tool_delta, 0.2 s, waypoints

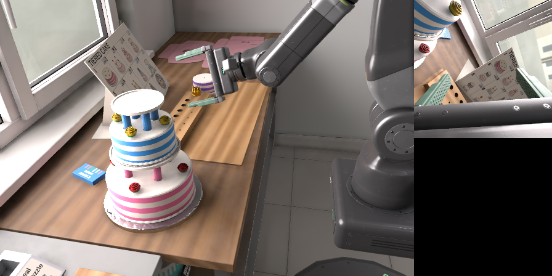R -71 365 853, -93 30 22, -20 -90 40, 110. Base. Camera 612, -3 53 84, 100 6 0

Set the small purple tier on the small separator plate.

R466507510506489514500 B500500500
